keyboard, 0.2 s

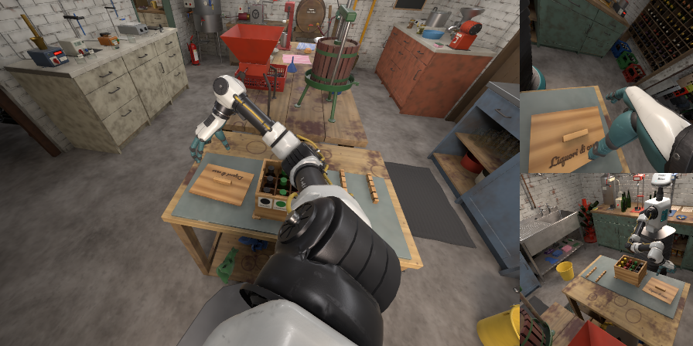R -156 453 520, 0 100 0, -83 0 -55, 96, tips 15 -12 123, 23 105 124, 6 106 125, -10 40 66, -21 39 59. Base. Head -58 46. Camera 657, 2 73 68, 100 -3 0

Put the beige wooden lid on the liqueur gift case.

> d3 f11 w2 i1 q3 j1 x17 thumb 0 10 1 index 0 -10 0 middle 0 -9 0
